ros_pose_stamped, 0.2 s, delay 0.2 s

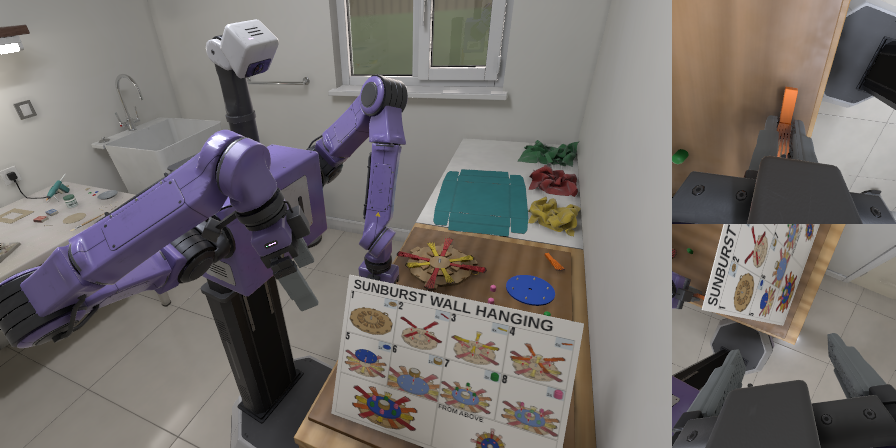R 396 -245 405, 24 20 -95, 64 -77 0, 94. L 330 97 45, 0 0 -100, -99 -10 0, 17. Base. Camera 732 -595 791, -51 68 -52, 83 56 -9
right_pose: {position: {x: 0.3961, y: -0.2449, z: 0.4049}, orientation: {x: -0.928, y: -0.337, z: -0.147, w: 0.054}}
right_gripper: {position: 0.0940}
left_pose: {position: {x: 0.3303, y: 0.0975, z: 0.0451}, orientation: {x: -0.742, y: 0.670, z: 0.001, w: 0.000}}
left_gripper: {position: 0.0165}
base: {forward: 0.0000, left: 0.0000, turn_left: 0.000}

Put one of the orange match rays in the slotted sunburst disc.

right_pose: {position: {x: 0.3959, y: -0.2447, z: 0.4051}, orientation: {x: -0.928, y: -0.337, z: -0.147, w: 0.054}}
left_pose: {position: {x: 0.3389, y: 0.1412, z: 0.0710}, orientation: {x: -0.909, y: 0.416, z: 0.000, w: 0.000}}
left_gripper: {position: 0.0000}
base: {forward: 0.0000, left: 0.0000, turn_left: 0.001}
